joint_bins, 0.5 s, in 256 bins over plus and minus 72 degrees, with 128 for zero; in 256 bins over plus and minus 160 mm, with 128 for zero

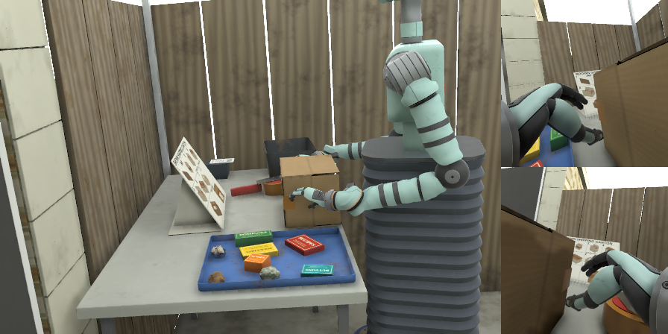R joints 1 11 5 81 117 -62 -42, 435 -179 110, 25 79 -55, 81 14 57, 52, tips 13 7 105, 17 72 106, 3 71 105. L joints -27 5 -9 106 -69 19 97, 344 163 109, 61 -57 -55, -78 -27 -57, 52, tips 12 -7 104, 17 -72 105, 3 -71 106. Torso joints 369. Base. Camera -5 1746 660, 30 -92 -25, -95 -29 -8

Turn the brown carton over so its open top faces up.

126 129 117 129 130 140 119 163 128 128 128 128 128 128 128 128 128 131 119 127 122 127 129 119 165 128 128 128 128 128 128 128 128 128 127 128 128 128
